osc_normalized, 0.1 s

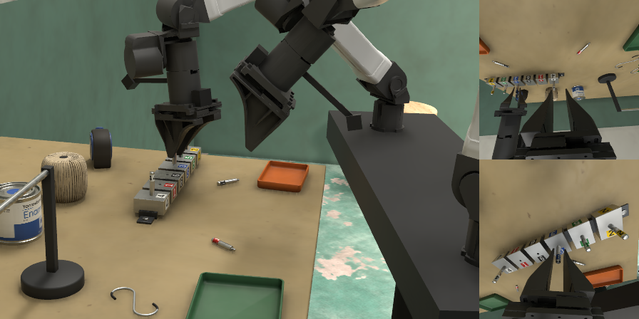R 490 -103 59, -13 11 -99, -67 -74 1, 18. L 359 98 143, 62 -9 -78, 14 99 0, 24. Camera 419 1121 461, -4 -95 -32, -100 2 4

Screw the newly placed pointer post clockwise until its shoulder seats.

[0.000, 0.000, 0.000, 0.000, 0.000, -0.004, 0.64, 0.000, 0.000, 0.000, 0.000, 0.000, 0.000, 0.37]
